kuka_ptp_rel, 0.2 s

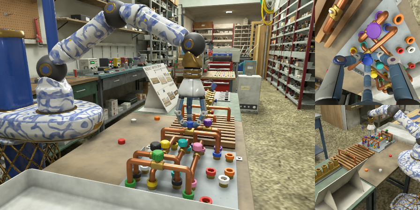R joints -17 49 -31 74 22 63 60, 624 -18 99, -1 -5 -100, 27 -96 4, 21, tips 0 -18 146, 15 9 147, -17 10 146. Torso joints 592. Base. Camera 738 -719 338, -30 92 -24, 95 31 -1

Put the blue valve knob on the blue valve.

GRIP(25.1)
SET_thumb({thumb_x 0.0, thumb_y -7.3, thumb_z 1.7})
SET_index({index_x 7.1, index_y 4.5, index_z 2.4})
SET_middle({middle_x -6.2, middle_y 3.6, middle_z 2.1})
